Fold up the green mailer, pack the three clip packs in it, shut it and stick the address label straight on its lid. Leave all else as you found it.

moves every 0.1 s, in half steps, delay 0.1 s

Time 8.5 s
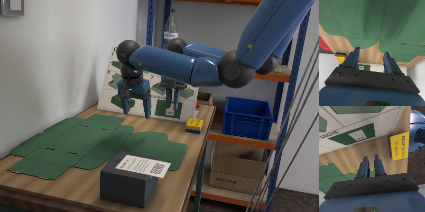C516 R512586541500600499594500465018e592532533 L484582501513593535407500536069e549528446

R408480534502512501500
R442488520
R481496506
hold
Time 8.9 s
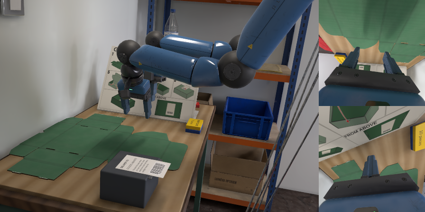C516 R494582547500600500591500458000e573522536 L484582501513593535407500536069e549528446

hold
R503498499
hold
B501501501
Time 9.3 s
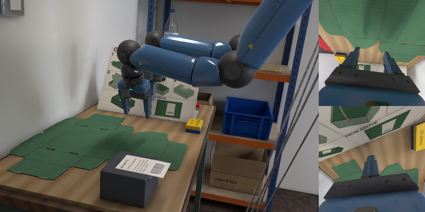C516 R494582547500600500591500458000e573522536 L485582501513593535407500536069e549529446

B505503502
B510506504
B515509506
L496502500 B519512508
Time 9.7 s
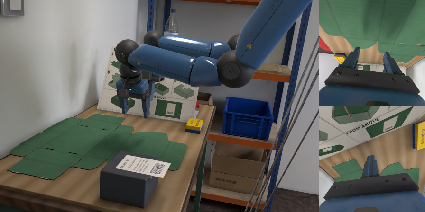C516 R492581546500600500591500458000e571523536 L482581500513593535407499536069e546529445

B523515509
B527517510
B529519511
B531520513
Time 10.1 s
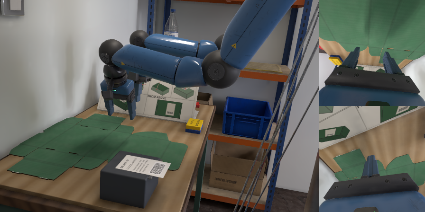C516 R478582540500600500592500461000e558523532 L470582494512593535406500533069e536528441

B531520513
B531520513
B531520513
B530519512
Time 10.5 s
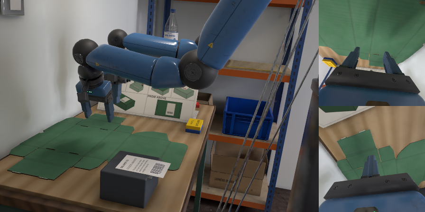C516 R459582531500600500593500464000e539523526 L453582484511593536404500529069e521528434

B527517511
B524516510
B520513508
B516510506
